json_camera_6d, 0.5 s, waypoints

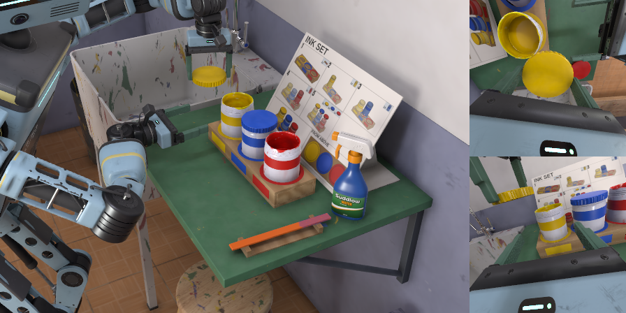R -108 -102 1666, 88 -30 38, 48 54 -69, 101. L -70 -226 1688, -2 81 58, -99 8 -14, 94. Base. Camera 1854, 0 -81 -58
{"right": {"position": [-0.108, -0.102, 1.666], "rotation": [-0.004, -0.785, -0.619, 0.482, 0.541, -0.689], "gripper": 0.101}, "left": {"position": [-0.070, -0.226, 1.688], "rotation": [0.163, 0.578, -0.800, -0.987, 0.082, -0.142], "gripper": 0.094}, "base": [0.000, 0.000, 0.000]}

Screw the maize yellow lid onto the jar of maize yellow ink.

{"right": {"position": [-0.061, -0.102, 1.694], "rotation": [0.009, -0.806, -0.593, 0.494, 0.519, -0.698], "gripper": 0.101}, "left": {"position": [0.005, -0.181, 1.681], "rotation": [0.468, 0.522, -0.713, -0.884, 0.267, -0.384], "gripper": 0.084}, "base": [0.000, 0.000, 0.000]}
